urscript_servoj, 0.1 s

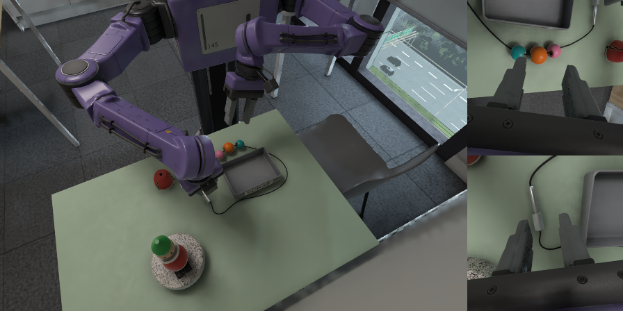R joints 95 42 86 80 63 118 162, 551 -227 74, -18 7 -98, -25 96 11, 34. L joints 88 18 104 112 43 102 63, 420 -86 137, 28 -32 -91, -1 -94 33, 45. Torso joints 700. Base. Camera 845 -249 672, -50 17 -85, 35 94 -2
servoj([1.6623, 0.7389, 1.5046, 1.3895, 1.1025, 2.0674, 2.8347]) # right
rq_move(163) # right
servoj([1.5290, 0.3105, 1.8091, 1.9490, 0.7586, 1.7826, 1.1059]) # left
rq_move(133) # left
set_torso([0.700])
set_base([0.000, 0.000, 0.0000])

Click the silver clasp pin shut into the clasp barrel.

servoj([1.7458, 0.8001, 1.5052, 1.4964, 1.1106, 2.1551, 2.8424]) # right
servoj([1.5280, 0.3108, 1.8097, 1.9476, 0.7595, 1.7817, 1.1050]) # left
set_base([0.000, 0.000, -0.0001])
